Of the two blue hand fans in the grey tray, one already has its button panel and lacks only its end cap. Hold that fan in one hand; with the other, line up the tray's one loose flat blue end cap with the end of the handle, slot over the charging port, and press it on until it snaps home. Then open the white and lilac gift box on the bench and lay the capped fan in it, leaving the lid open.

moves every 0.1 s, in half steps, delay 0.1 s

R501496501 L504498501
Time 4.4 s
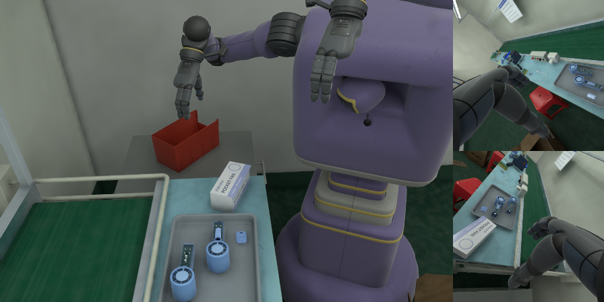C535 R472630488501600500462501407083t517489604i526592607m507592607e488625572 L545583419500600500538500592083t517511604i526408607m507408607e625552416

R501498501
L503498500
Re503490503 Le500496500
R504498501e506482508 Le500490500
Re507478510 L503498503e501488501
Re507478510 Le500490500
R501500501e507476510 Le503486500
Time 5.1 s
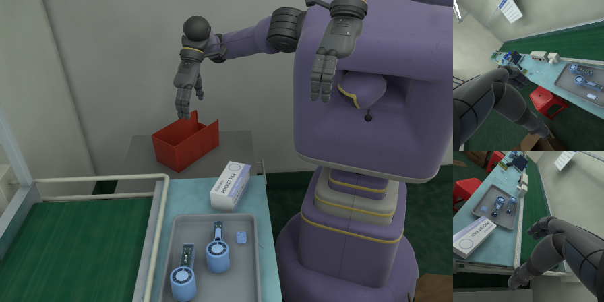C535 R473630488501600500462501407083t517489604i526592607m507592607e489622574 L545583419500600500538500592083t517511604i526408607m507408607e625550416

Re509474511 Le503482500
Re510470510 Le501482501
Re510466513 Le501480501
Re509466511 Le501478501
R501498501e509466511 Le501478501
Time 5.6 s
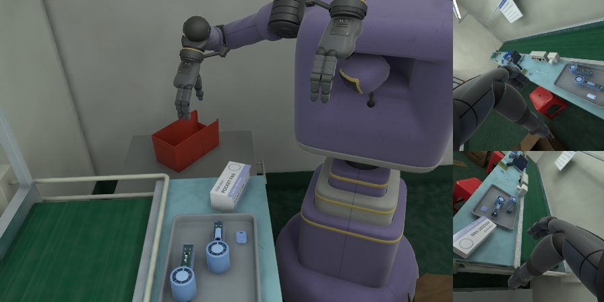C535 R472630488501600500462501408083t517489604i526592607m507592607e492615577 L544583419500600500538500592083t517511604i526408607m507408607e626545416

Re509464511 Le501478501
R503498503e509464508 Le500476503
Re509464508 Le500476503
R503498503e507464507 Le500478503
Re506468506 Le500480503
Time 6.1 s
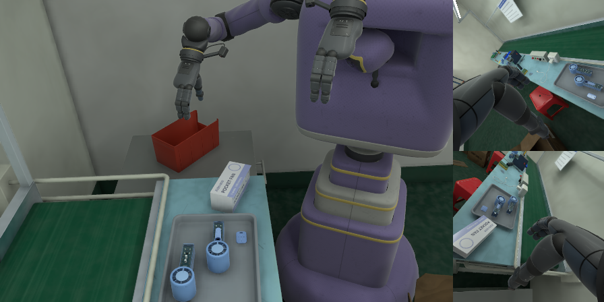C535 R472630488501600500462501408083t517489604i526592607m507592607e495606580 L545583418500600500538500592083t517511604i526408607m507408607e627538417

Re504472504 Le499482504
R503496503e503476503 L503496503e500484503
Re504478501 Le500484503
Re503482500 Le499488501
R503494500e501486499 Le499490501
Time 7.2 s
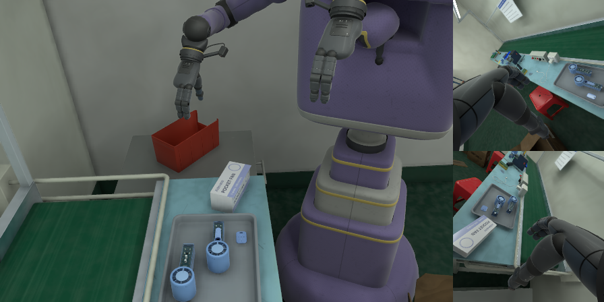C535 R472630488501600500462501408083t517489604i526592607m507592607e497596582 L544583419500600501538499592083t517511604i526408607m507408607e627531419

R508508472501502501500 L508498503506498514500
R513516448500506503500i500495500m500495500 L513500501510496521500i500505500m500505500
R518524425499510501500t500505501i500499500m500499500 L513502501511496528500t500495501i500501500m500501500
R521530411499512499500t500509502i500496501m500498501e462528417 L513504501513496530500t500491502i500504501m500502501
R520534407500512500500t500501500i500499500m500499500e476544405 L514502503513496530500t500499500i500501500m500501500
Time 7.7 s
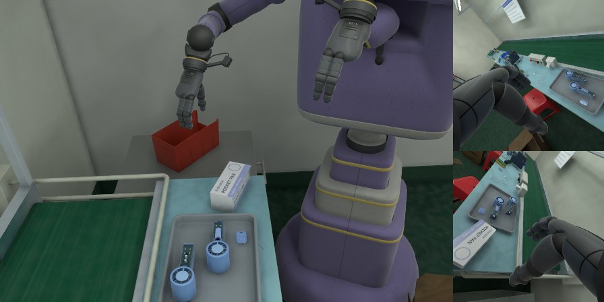C535 R475634478501600501458501409077t517494605i526587607m507587607e491598573 L546584419485599506536500593077t517506605i526413607m507413607e633534414

R520538404499512501500 L513502504513496530500
R522538401499512501500 L513504504514496531500
R522536398499512501500 L514504503514496531500
R524536397499512501500 L514504503514496531500
R524536397499512501500 L513506504514496531500
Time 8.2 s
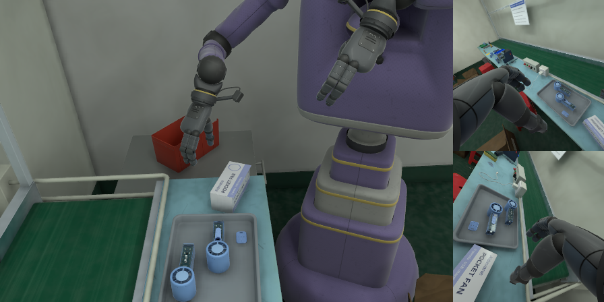C535 R479644451500600501448501415075t517495606i526586607m507586607e490612546 L548585420458589517533497594075t517505606i526414607m507414607e645542409

R522536398499512501500 L513506504513496530500
R522536398499512501500 L513506504513494530500
R522536401500512500500 L513504504513494533500
R521536405500510500500 L513506504513496533500
R518536414499508501500 L513506504514496531500
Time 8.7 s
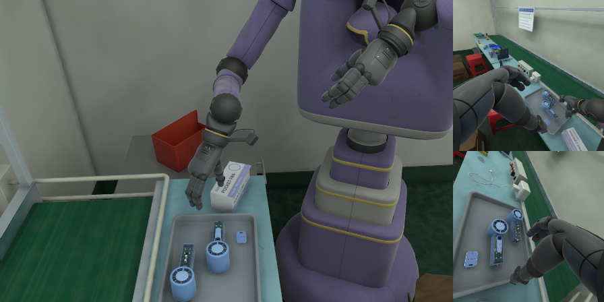C535 R485654422500600501438501421075t517495605i526586607m507586607e501621517 L550587421434571525530495595075t517505605i526414607m507414607e656555406

R517538426499506501500 L513506504513496530500
R513536439499506501500 L511506503513496530500
R510530456 L507506504510496524500
R507522473 L504502504507496518500
R503512489 L504500504504498510500
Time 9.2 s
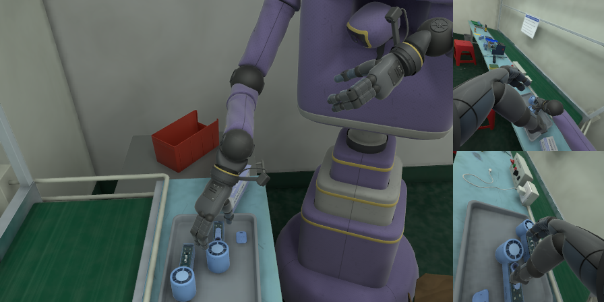C535 R489664403499600501434500425075t517495605i526586607m507586607e511619498 L552589421417548529528491596075t517505605i526414607m507414607e665570406

hold
hold
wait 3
L500496503
R501494504
L500496503
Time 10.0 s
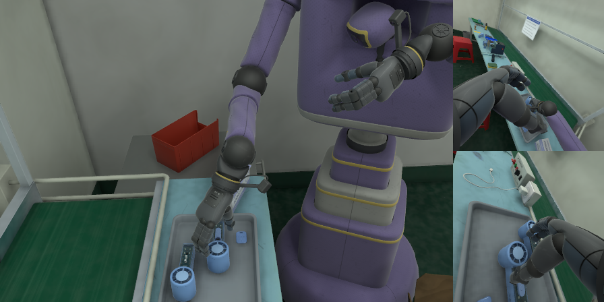C535 R489666401499600500434500425075t517495605i526586607m507586607e512618496 L552589422415543529528491596075t517505605i526414607m507414607e666573407

hold
hold
R503504500t500505500i500495500m500495500
R506514497t500506500
R507524496t500505500i500495500m500495500
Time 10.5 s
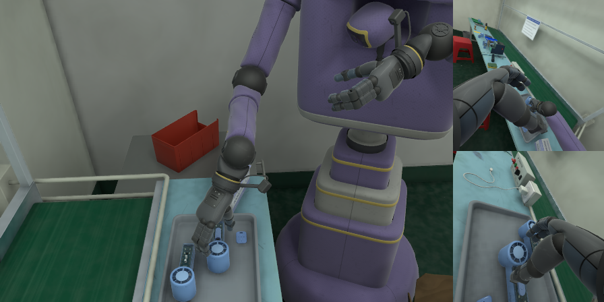C535 R489667401499600500434500425070t517498606i526583607m507583607e512618496 L552589422415544529528491596075t517505605i526414607m507414607e666573407

R504528499t500505500i500495500m500495500
R503524500t500505500i500495500m500495500
R503518503499502499500t500505500i500495500m500495500
R503508503t500505500i500495500m500495500
R500502503500500500500t500505500i500495500m500495500
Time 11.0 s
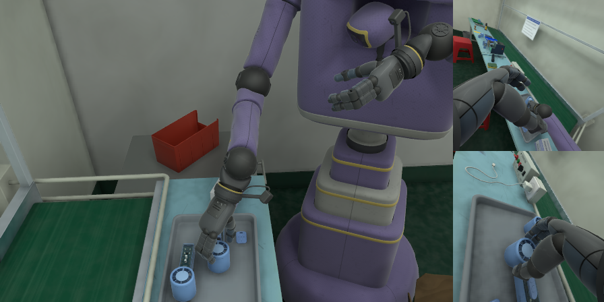C535 R490674400500600500433500426055t517505606i526576607m507576607e514618494 L552589422415544529528491596075t517505605i526414607m507414607e666573407

Rt500504500i500495500m500495500
Rt500504500i500495500m500495500
Rt500504500i500497500m500499500
Rt501515498i500490498m500495499
Rt501526495i500483496m500492498
Rt502529494i500481495m500490498
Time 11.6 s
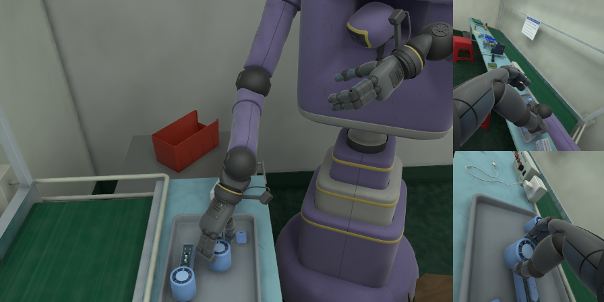C535 R490674400499600500433500425046t517510605i526571607m507571607e514618494 L552589422415544529528491596075t517505605i526414607m507414607e666573407

Rt502530494i500479495m500488498
hold
Rt502530493
hold
R501494501
R501480501 L501498504500500503500
R501460501 L503498503501500504500
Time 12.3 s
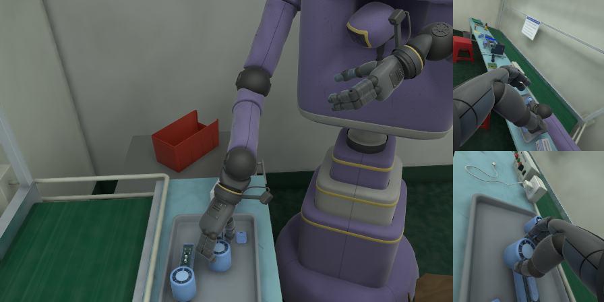C535 R490674400499600500433500425045t517510606i526571607m507571607e514618494 L552589422415544529528491596075t517505605i526414607m507414607e666573407

R503434503501502496500 L503498503503500506500e507504501
R508412506503506492500 L504498504503500508500e507516504
R516406510507512484500 L501500507504500510500e507564518
R524414516510518476500 L503502506506498511500e507610538
R528428517510520473500 L504502504506498514500e502632558
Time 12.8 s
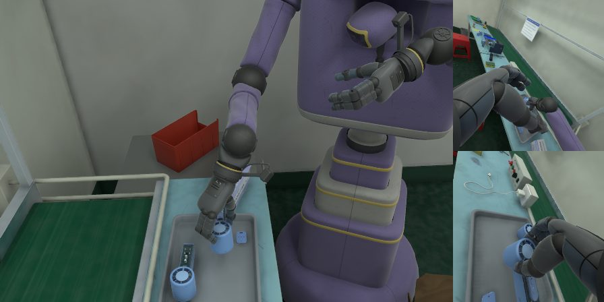C535 R492657402506600502430506429045t517510606i526571607m507571607e511617495 L552589422412537530529490595075t517505605i526414607m507414607e667579409

R528442520511520472500 L507502501506498514500e497636574
R528448520511520469500 L507502501506496514500e489626585
R531448520511520469500e493482482 L507504501507496513500e483608591
R531450520511520469500e484478484 L507504501507496513500e483586585
R530450521513520470500e489480483 L507506501506496514500e486566576
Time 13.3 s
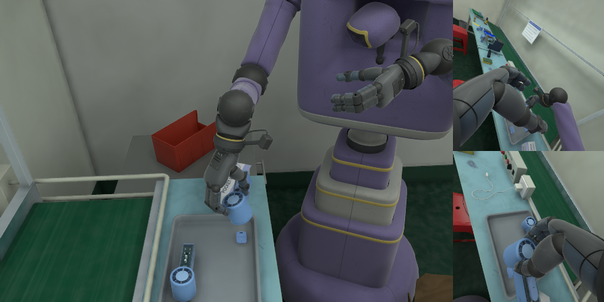C535 R501641407534594509424533444045t517510606i526571607m507571607e511615491 L553589423408525530528488595075t517505605i526414607m507414607e666613428

R531450520511520469500e490482484 L506504503506498514500e489550565
R531450520511520469500e491482486 L504504504506498514500e490538558
R530450521511520469500e493484487 L503502503506498514500e493530550
R533448521511520469500e480480494 L503502503506498514500
R533450521511522469500e456472504 L506502503506498514500e497520540
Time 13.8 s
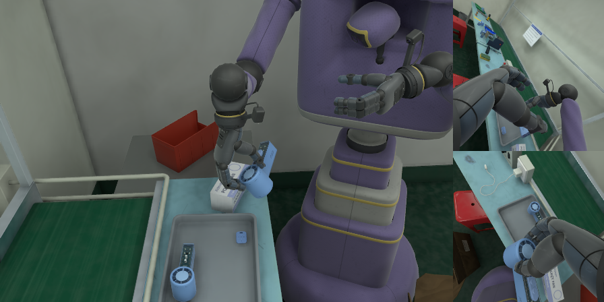C535 R510627412560579509428559463045t517510606i526571607m507571607e509611488 L554590423405511529527486595075t517505605i526414607m507414607e663626446

R531450523511522469500e446466511 L506502503506498514500
R531452523513520467500e452470511 L504504504506498514500
R533450521513520467500e465476510 L504502504506496514500e497514531
R533452521511520469500e476484510 L504502504507496513500
R534450523510520467500e483490511 L504500504506498511500
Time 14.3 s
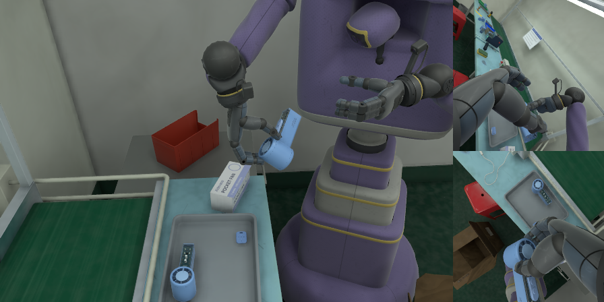C535 R518614418581558504443581483045t517510606i526571607m507571607e497604491 L555591423404497527527485595075t517505605i526414607m507414607e663630455

R534450523510520467500e482492513 L506502503504498510500e500508523
R534450523511520469500e479492516 L504502501504500510500
R534450523511520469500e477490517 L503500503503500508500
R534450523513520467500e476490521
R533450524513520467500e475488526
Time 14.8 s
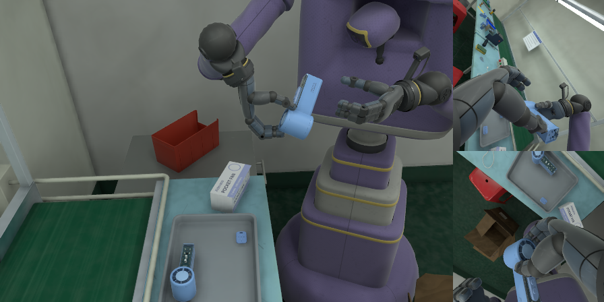C535 R527601424594533492467594501045t517510606i526571607m507571607e492602495 L556592423404487526528483595075t517505605i526414607m507414607e663632461

R533452524511520469500e475488528
R530460521508518475500e484496521
R523470514506512480500e497504511
R513482507503506489500
R507490504501502496500
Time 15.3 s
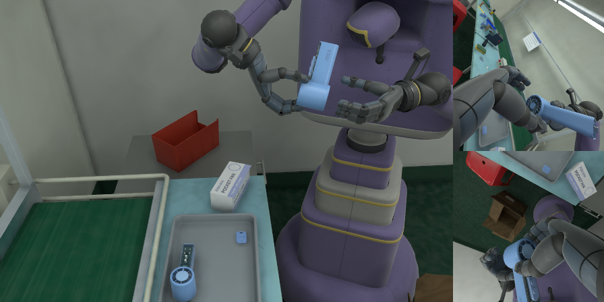C535 R535590429597511478492599513045t517511606i526571607m507571607e487600501 L556592424404486525527483595075t517505605i526414607m507414607e663632461

R503496503
hold
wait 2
R503498500
L504496501
R504498501
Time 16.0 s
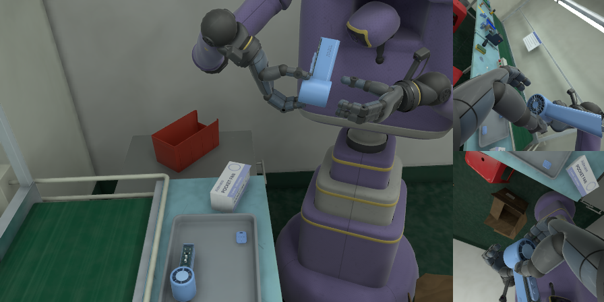C535 R536589429597509477494599514045t517511606i526571607m507571607e487600501 L556592423404486525527483595075t517505605i526414607m507414607e663632461

hold
hold
hold
L487498504497502503500t500494500i500505500m500505500
L473498507494506503500
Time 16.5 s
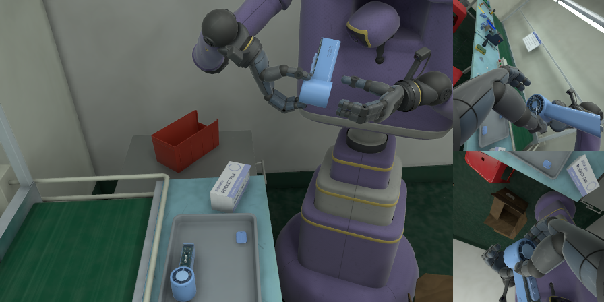C535 R536589429597509477494599514045t517511606i526571607m507571607e487600501 L556592423404486525528483595075t517505605i526415607m507415607e663632461

L462496510493506501500t500495500i500505500m500505500
L458494511494504500500t500495500i500505500m500505500
L462492513t500495500i500505500m500505500e453502510
L472494511t500495500i500505500m500505500e459504518
L487496507t500495500i500505500m500505500e476502513
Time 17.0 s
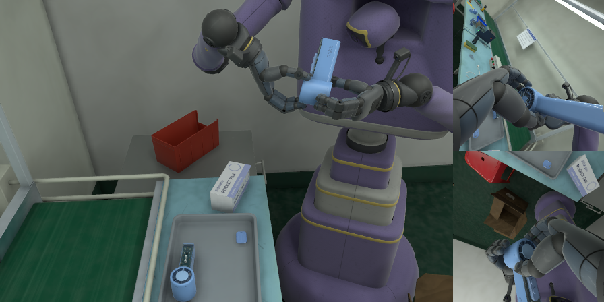C535 R536589429597509477494599514045t517511606i526571607m507571607e487600501 L546591426405486530531488594057t517496606i526423607m507423607e655631460

L497498503t500496500i500505500m500505500
Lt500496500i500505500m500505500
Lt500496500i500505500m500499500
Lt500501500i500505500m500499500
hold
hold
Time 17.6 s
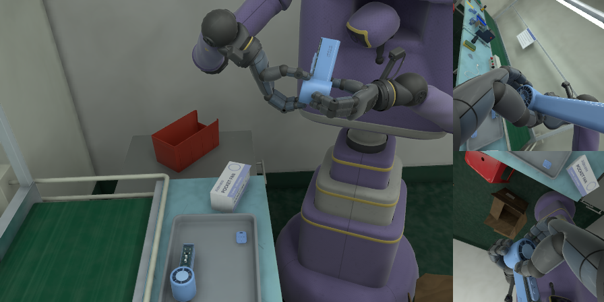C535 R536589429597509477494599514045t517511606i526571607m507571607e487601501 L544591426405487529531488594049t517493606i526428607m507428607e652632462

hold
Li500505500
Lt500494500i500504499m500502499
Lt501483499i500511498m500506499
Lt502473496i500518496m500510499
Lt502472494i500520495m500511498
Lt502471494i500522495m500513498
Rt502523496i500484497m500491499
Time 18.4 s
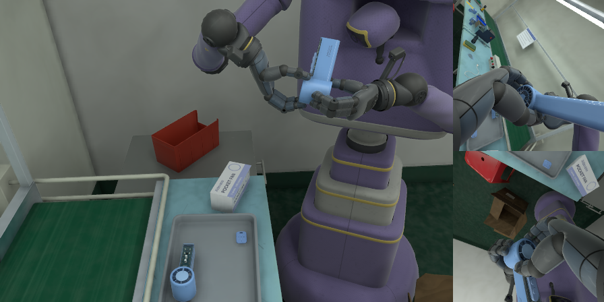C535 R536589429597509477494599514045t517510606i526571607m507571607e487601501 L544591426405487529531488594045t517489606i526429606m507429606e652632462

Rt500508499i500494499m500497499
Rt500499500i500501500m500501500 Lt501471493i500521494
Rt500497500i500503500m500503500
Rt500495500i500505500m500505500
Rt500494500i500506500m500506500
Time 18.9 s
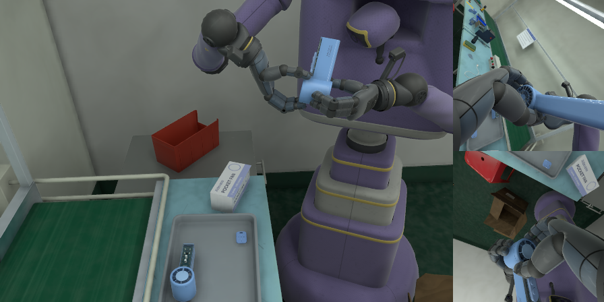C535 R536589429597509477494599514049t517508606i526573607m507573607e487601501 L544591426405487529531488594044t518489606i526430607m507430607e652632462

Rt500496500i500502500m500503500
Rt500499500m500499500
Rm500499500
Rm500499500
R500498503t500501500
R487496504
R473498507e482482513 Lt499472493
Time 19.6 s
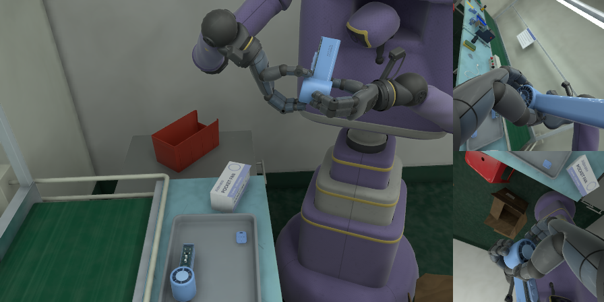C535 R536589429597509477494599514057t517504606i526576607m507576607e487601501 L544591426405487530531488594044t518489606i526430607m507430607e652632462

R458508509500498508500e470470518
R449522509501496518500
R462538501501494527500
R479550493503494534500e490480496 L503498500
R487556490503492537500e489474492 L501506493501504493500
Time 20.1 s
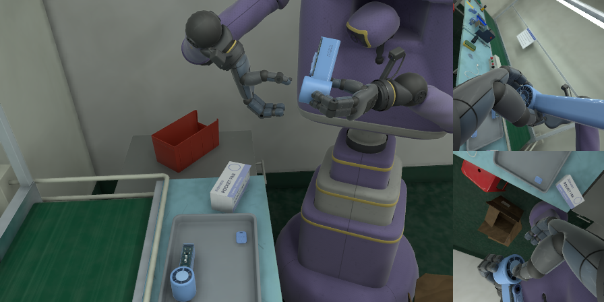C535 R525595430596520480482597514056t517504606i526576607m507576607e482595505 L544591426405487529531488594044t518490606i526430607m507430607e652632462

R487558493501492538500e493480490 L497518486501506484500
R487560493501494538500 L494530480503510477500
R489558492500494537500 L491538475503512472500
R490556490501492535500 L491538472503512469500
R489558492503492537500 L491540472504514467500
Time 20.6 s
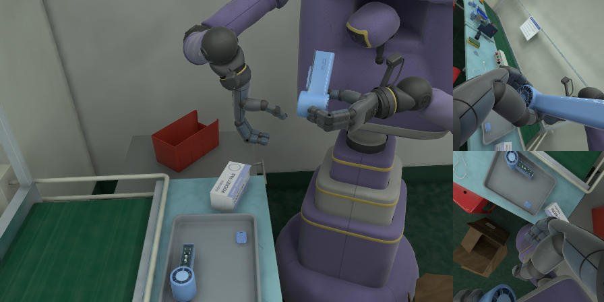C535 R520612427584552486450586514056t517504606i526576607m507576607e481592502 L542598422407501536535481592044t518490606i526430607m507430607e654628451

R489558492503492537500 L491540472503514469500t498471494
R491558492501494535500 L490540473504512470500
R490558493501494535500 L490540473504512470500
R490558493503492537500 L490538473503514469500
R489558492501492538500 L489540475503514469500e479450448
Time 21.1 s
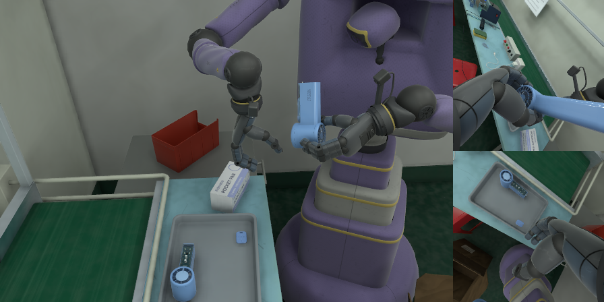C535 R516629425563577492424564511056t517504606i526576607m507576607e484593498 L540611414415525547538467586044t517490606i526430607m507430607e653618436

R490558490500492537500 L490540473503512469500e477444449
R491560492501494535500 L489540472503512469500e469448458
R490560493503494537500 L489540472503512469500
R489562494503492537500 L487540473504512470500
R490562493501492535500 L487536476504512470500
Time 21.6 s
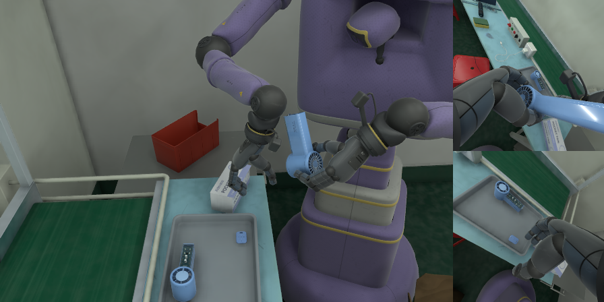C535 R512646422534594497406534507056t517504606i526576607m507576607e489596492 L537623406432547557536453581044t515490606i526430607m507430607e646606424

R492572494501492535500 L484526484504512476500t507472494m500512498
R492578497503492534500e541520476 L482512496503510483500
R489582503501494527500e538522482 L479494513503506492500
R487576504500496520500e538530493
R489560506500498511500e533530499
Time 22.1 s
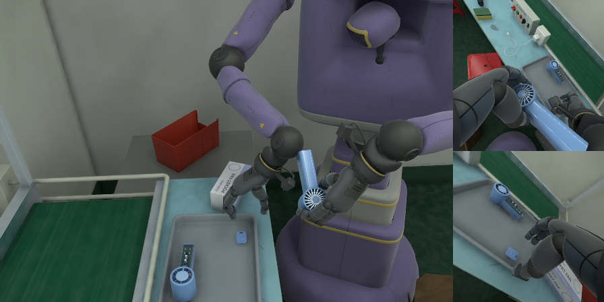C535 R506666419504600500400504501056t517504606i526576607m507576607e498601487 L538634396448560562531446578044t497480601i526420607m507420607e636598422

R494542506501498504500
R499518501
R504502499
hold
hold
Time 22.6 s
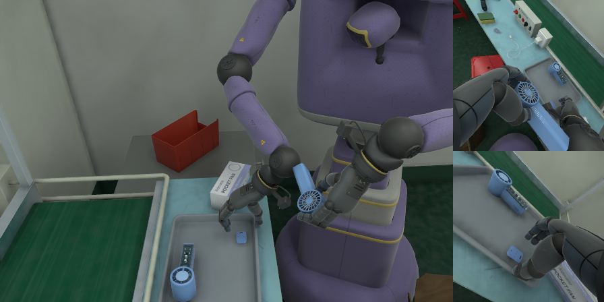C535 R503676421499600501400499500056t517504606i526576607m507576607e502606488 L538633395448561560529447580046t503476602i526414606m507414606e636597421

L476490547
L480490542
L483490537
L486490531
L489490525
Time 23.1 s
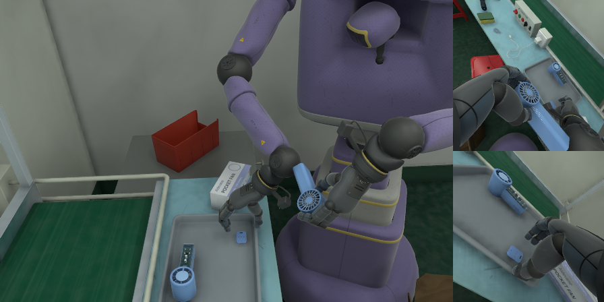C535 R503676421499600501400499500056t517504606i526576607m507576607e502606488 L538633394448561560530447579046t504477603i526415606m507415606e636596421

L492490523
L494490517
L497490514
L499490510
L500492506
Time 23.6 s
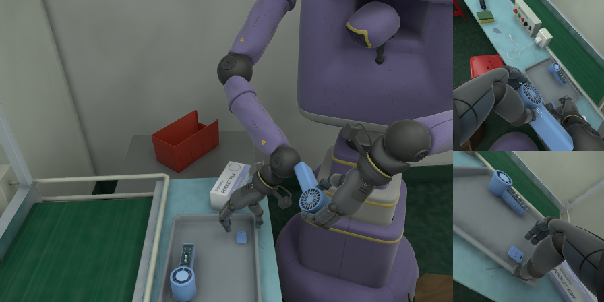C535 R504676420499600501400499500056t517504606i526576607m507576607e502606488 L540632393449560562531446578046t510482604i526421607m507421607e637596420

L504490499t506477494i500528494m500519498
L510488493
L520486483t504474494i500523495m500513498
L527484476
L524482476
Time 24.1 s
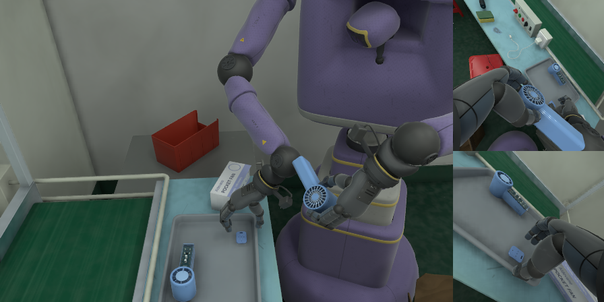C535 R504676420499600500400499500056t517504606i526576607m507576607e502606488 L542630390448558563532444577045t515487605i526426607m507426607e638595419

L518486482t501472493
L511492491
L507494499
Lt500473493
hold
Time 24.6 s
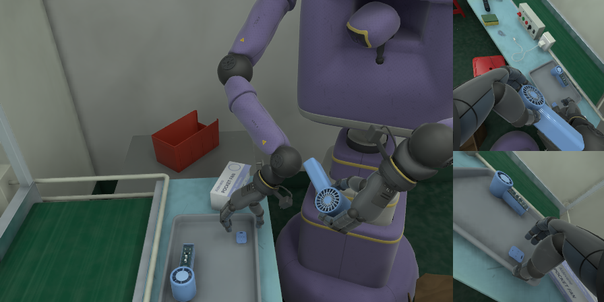C535 R504676420499600500400499500056t517504606i526576607m507576607e502606488 L546628385448557563532444577045t514487605i526426607m507426607e640593418

Rt500506500i500494500m500494500
R500498503499500499500t500503500i500498500m500499500
R499500501500500497500t500512500i500492499m500496500
R499500501500500494500t500504500i500495500m500495500 Lt500473493m501512498
R499500499t500504500i500495500m500495500
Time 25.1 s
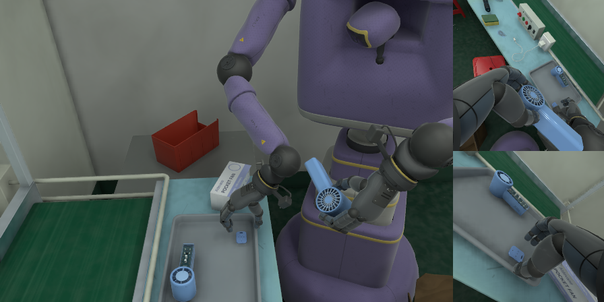C535 R504676420500600500400500500048t517509606i526573607m507573607e502606488 L546628385448557563532444577046t512487605i526426607m507426607e640593418

R497500500499500496500t500503500i500495500m500495500
R499500501500498494500t500509499i500494499
R497500503500498494500t499502500i500498500
R499500501t500506499i500494499m500496500
R499506501t500497500i500500501m500500501
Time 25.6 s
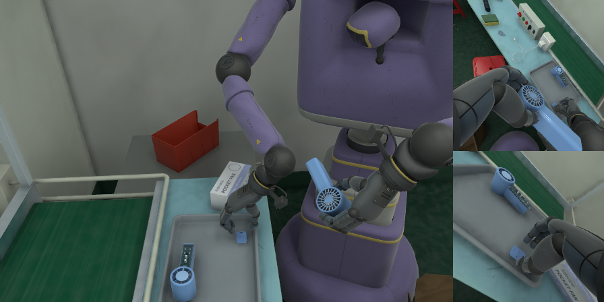C535 R503677420505600500400505499031t517518605i526565606m507565606e501605489 L546628385448557563532444577046t511488605i526426607m507426607e640593418

R501512501i500501500m500501500
R501518501
R501520501 Lt500473493i501522495m501512498
R500520503
R501516504
